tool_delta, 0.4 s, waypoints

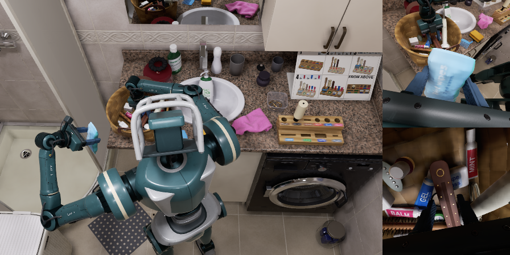R -265 1405 979, 15 97 -21, 94 -21 -29, 42. L -439 1195 736, 60 62 50, 64 0 -77, 61. Base. Camera 2327, -2 84 54, 100 2 0

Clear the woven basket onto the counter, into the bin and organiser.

R500500504500500501500 L500500500500500500498
